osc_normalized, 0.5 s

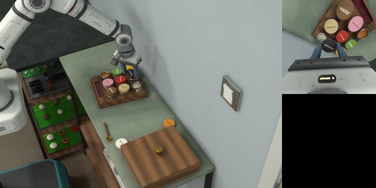R 659 -38 114, 11 9 -99, -68 73 -1, 49. Base. Camera 319 -1281 1186, 22 70 -68, 94 -33 -4

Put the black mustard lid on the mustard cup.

[0.085, 0.161, -0.063, 0.010, -0.014, 0.001, 0.32, 0.000, 0.000, 0.000]
